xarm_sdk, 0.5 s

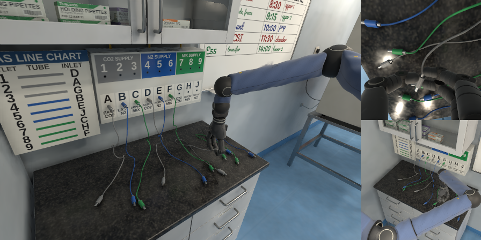R 764 -383 55, -2 -5 -100, 89 -46 0, 5, tips 0 -15 158, 15 13 159, -15 13 160. Base. Camera 367 320 644, 60 -64 -47, -70 -71 7
arm.set_servo_cartesian([764.4, -382.9, 55.2, 179.8, 3.0, 62.7])
arm.set_gripper_position(30)
arm.move_thumb(0.0, -14.8, 157.7)
arm.move_index(15.2, 12.9, 159.4)
arm.move_middle(-15.2, 13.3, 159.8)
base.move(0.0, 0.0, 0.0)

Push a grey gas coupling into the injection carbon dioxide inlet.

arm.set_servo_cartesian([795.6, -342.1, 102.0, 172.5, -19.8, 96.5])
arm.set_gripper_position(0)
arm.move_thumb(0.0, 2.8, 147.2)
arm.move_index(15.2, -1.2, 152.1)
arm.move_middle(-15.2, -3.2, 151.5)
